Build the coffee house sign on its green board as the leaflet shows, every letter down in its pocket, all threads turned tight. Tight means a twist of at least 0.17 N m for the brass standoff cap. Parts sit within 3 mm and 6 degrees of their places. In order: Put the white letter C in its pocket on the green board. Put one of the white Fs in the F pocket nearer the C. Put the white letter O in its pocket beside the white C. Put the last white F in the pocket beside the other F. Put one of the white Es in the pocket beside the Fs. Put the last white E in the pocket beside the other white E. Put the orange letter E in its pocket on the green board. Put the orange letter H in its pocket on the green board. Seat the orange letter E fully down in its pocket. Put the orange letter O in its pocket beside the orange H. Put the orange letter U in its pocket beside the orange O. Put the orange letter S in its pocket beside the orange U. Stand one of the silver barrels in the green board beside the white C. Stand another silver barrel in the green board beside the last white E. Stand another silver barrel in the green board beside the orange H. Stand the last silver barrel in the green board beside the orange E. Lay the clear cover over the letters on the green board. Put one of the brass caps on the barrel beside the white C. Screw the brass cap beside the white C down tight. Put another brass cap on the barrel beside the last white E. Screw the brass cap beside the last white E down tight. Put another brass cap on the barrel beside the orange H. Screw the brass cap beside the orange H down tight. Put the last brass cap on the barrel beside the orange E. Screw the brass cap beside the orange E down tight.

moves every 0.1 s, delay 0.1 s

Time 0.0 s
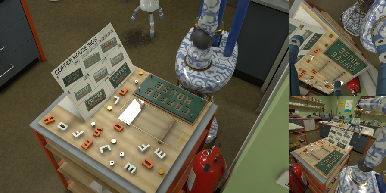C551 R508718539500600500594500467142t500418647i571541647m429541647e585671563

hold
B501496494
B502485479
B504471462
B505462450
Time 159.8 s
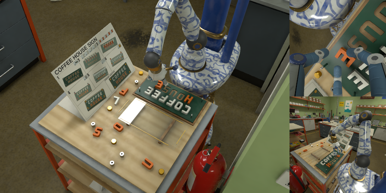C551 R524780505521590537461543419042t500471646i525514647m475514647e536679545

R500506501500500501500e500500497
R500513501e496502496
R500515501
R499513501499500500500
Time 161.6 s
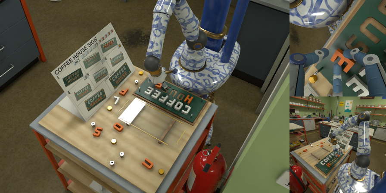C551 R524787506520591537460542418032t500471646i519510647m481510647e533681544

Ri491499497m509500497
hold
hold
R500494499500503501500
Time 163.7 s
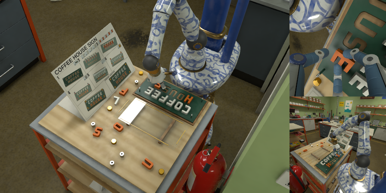C551 R524787505522591534448541425032t500471646i519510647m481511647e533681544

hold
hold
hold
Ri499500500m501500500
Ri499500500m501500500
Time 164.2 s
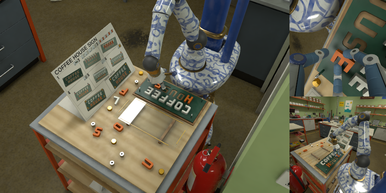C551 R524788505522591534448541425032t500471646i519510647m481511647e532681544

Rt500499500i501500500m499500500
Rt500498500i501501500m499501500
Rt500497500i502501499m498501499
Rt500496500i502502499m498502499
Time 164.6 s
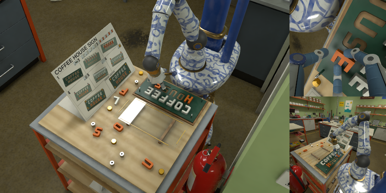C551 R524788505522591534448541425036t500470646i521511647m479511647e532681544

Rt500492500i510507500m490506500
Rt500488500i514509500m486508500
Rt500491500
Rt500497500i509506500m493505500
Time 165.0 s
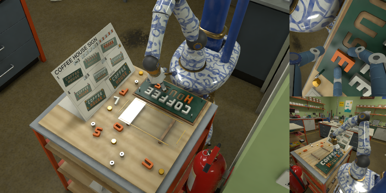C551 R524788505522591534448541425057t500459646i529516646m470517647e532681544

R500500500t500502500i507505500m495504500
Rt500502500
Ri505504500
Ri504504501m497502501
hold
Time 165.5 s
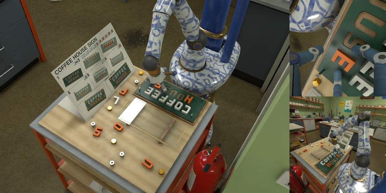C551 R524788505522591534448541425066t500459646i536520646m465520646e532681544

R500500500
Ri502503501
R500500500m499502500
R500495499
R498487498500501501500
R492483490499504503500i499499500m501499500
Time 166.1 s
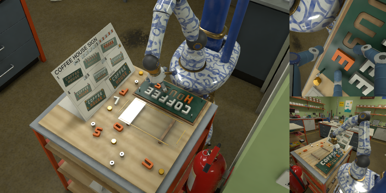C551 R524786505522591534448541425069t500459646i538522647m463522647e533680544

R482486477497509507500i498498500e503499494
R472492466495513509500m502498500e490506494
R467497460493516510500e480511494
R465500457492518511500i499499500e479513492
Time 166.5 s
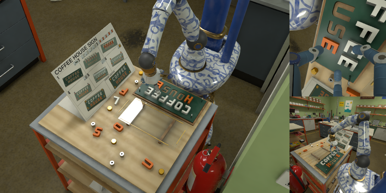C551 R514781494517595526433530432067t500459646i536521647m464521647e533680543

R465500455491518511500e478515491
R464500454490518511500e478517491
R464501455490518510500e479518490
R464501455489518509500e481518488
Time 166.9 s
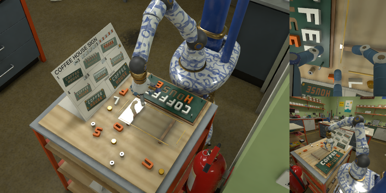C551 R499781474507599510414511451066t500459646i536520647m465520647e523687539

R464501454488519509500e481519488
R464501455488519508500e482520486
R464500455488519507500e483522485
R466501457488517506500e486521485
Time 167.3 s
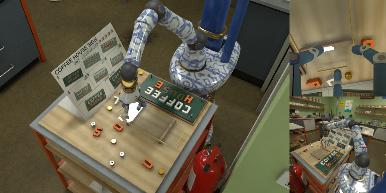C551 R483781454497600493403496476065t500459646i536520647m465520647e514697532

R469502461488515505500e487522487
R475504469490513504500e490519489
R483507479493509503500
R491506488495505503500
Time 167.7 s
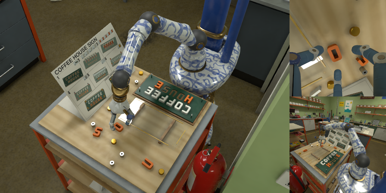C551 R471782438489598481401489499065t500459646i536520647m465520647e509707525

hold
R499501500499500501500
hold
hold
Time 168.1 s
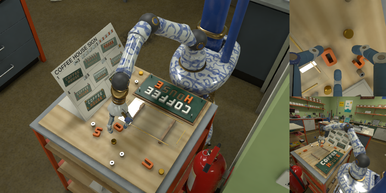C551 R470784436487597478401487502065t500459646i536520647m465520647e508708524

R499507502
R498515503
R499516503
R500512501e494507503
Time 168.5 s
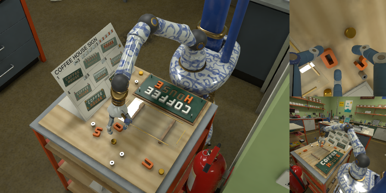C551 R469788437487597478401487502065t500459646i536520647m465520647e507709524

R500507500
R500503500
hold
hold
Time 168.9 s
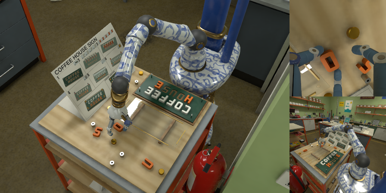C551 R469790437487597478401487502065t500459646i536520647m465520647e505711525

Rt500509500m507496500
hold
hold
Rt500503500m504498500
Rt500504500m506496499
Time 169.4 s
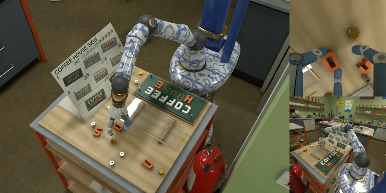C551 R469790437487597478401487502057t500466647i536520647m470518647e506711525

Rt500505499m507494498
Rt500507499m508492497
Rt500507498m508490496
Rt500508498m508488496
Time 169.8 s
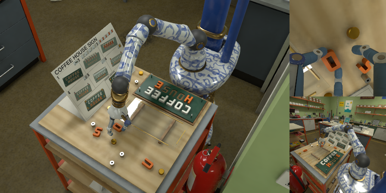C551 R469790437487597478401487502055t500467647i536520647m472518647e506711525

Rt500509497m507487496
hold
hold
R500490500
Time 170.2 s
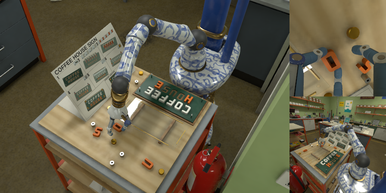C551 R469790437487597478401487502055t500467647i536520647m472517647e506711525

R503481501500498500500
R514477508501492500500
R526479515503486499500
R538486522504479499500
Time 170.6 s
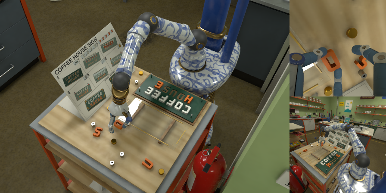C551 R471784438488597478401487497055t500467647i536520647m472517647e507707527

R547495526504474499500
R550499529504472498500
R551499529504471498500
R552500529503471497500
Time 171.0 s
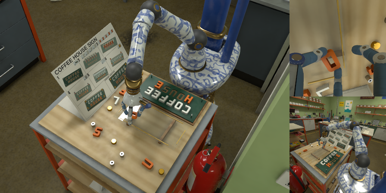C551 R490781449496598480409488461055t500467647i536520647m472517647e510699539

R552500529502471497500
R551500529502471497500
R551499529501471496500
R551500529501471496500
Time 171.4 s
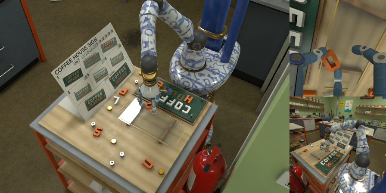C551 R513781462505599484433491426055t500467647i536520647m472517647e513695550

R551500529500471496500
R552500528499470496500e493510520
R550500528498471495500e490514517
R545502526498474495500e489514513
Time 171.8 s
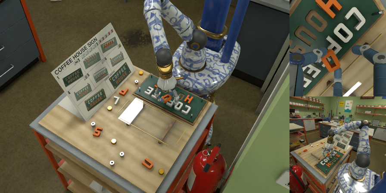C551 R535781475516598488471493405055t500467647i536520647m472517647e512696559

R540505523498478496500e489513508
R527511515499485497500
R514514507499492497500
R505510502500497498500
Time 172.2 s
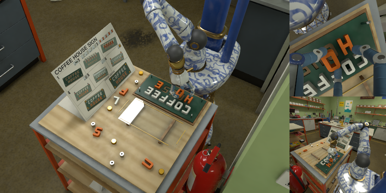C551 R552783484523597491501491400055t500467647i536520647m472517647e509701563

hold
hold
hold
hold
R501500500499499502500
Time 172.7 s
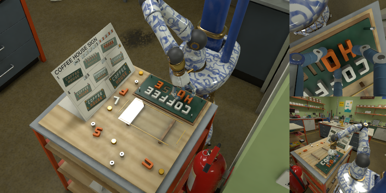C551 R553786485525597492504491401055t500467647i536520647m472517647e508702562

R501501499
R500503499499500501500
R500504500
R500503501
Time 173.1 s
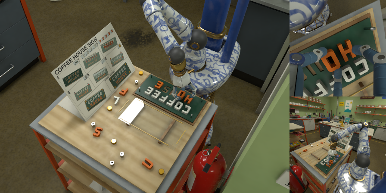C551 R553787484523597491505489401055t500467647i536520647m472517647e508701562

R500503500
R500504500
R500503500
hold
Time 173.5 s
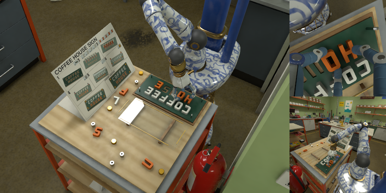C551 R553788484523597491504489401055t500467647i536520647m472517647e508701561

hold
Rt500501500m500499500
Rm500499500
R501500500t500499500m500499500
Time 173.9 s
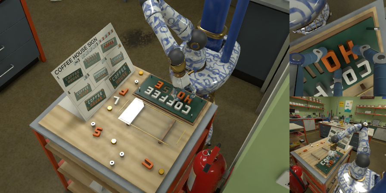C551 R553789484523597491504489401056t500466647i536520647m471518647e508701561

Ri501501500m500500499
Rt500498500i502501500m499500500
Rt500498500i503502500m498501500
Rt500496500i504502500m497501500
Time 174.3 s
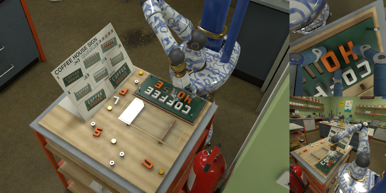C551 R553789484523597490504489401059t500464647i537521647m470518647e508701561

Rt500497500i502501500m496502500
Ri499500500
Ri497498500m497501500
Ri496498500
R500499499m498501500
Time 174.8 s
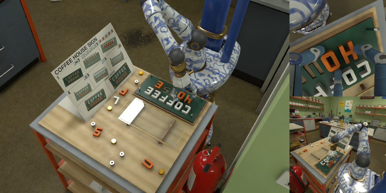C551 R553789484523597490504489401064t500461647i538522647m467520646e508701561

R501499499
Rt500498499m498501500
R501499500m499500501
Rt500499500m500500501
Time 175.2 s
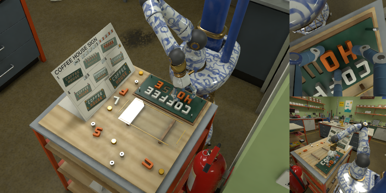C551 R554788484523597491504489401064t500461647i535520647m466520646e508701561

R500498500
R499490498500501500500m501500500
R497483493500504501500
R489484479501512502500e508489488
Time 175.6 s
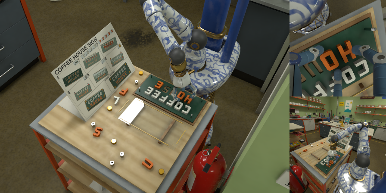C551 R553786484523597490504489401065t500460647i535520647m465520647e509700561

R481489463502520503500e511485474
R475495452502525504500e515482464
R473499449501528505500e517484460
R472500447499530505500e516488459
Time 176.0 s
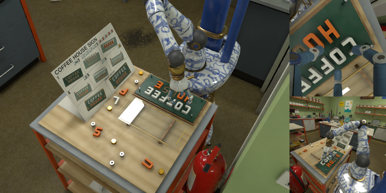C551 R546781470516598488478491403065t500460647i535520647m466520647e514694551

R472500446498531504500e514493460
R472500446497531504500e512498460
R472500446496530504500
R471500446495530504500
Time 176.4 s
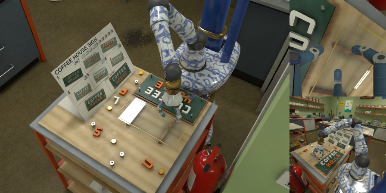C551 R534781446504598482438489422064t500460647i535520647m466520647e519692533

R471500446494530503500
R472500446492530503500e503517463
R472500446491530503500e497526463
R472500446491529502500e493534463
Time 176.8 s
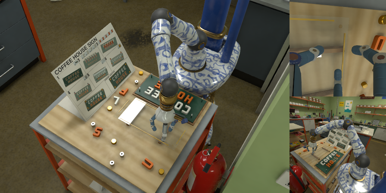C551 R522781422491597476411482458064t500460647i535520647m466520647e522698515

R472501446490528502500e496538462
R474502449490527501500e503535464
R478502455490523501500e501541467
R485505466492516502500e493549476
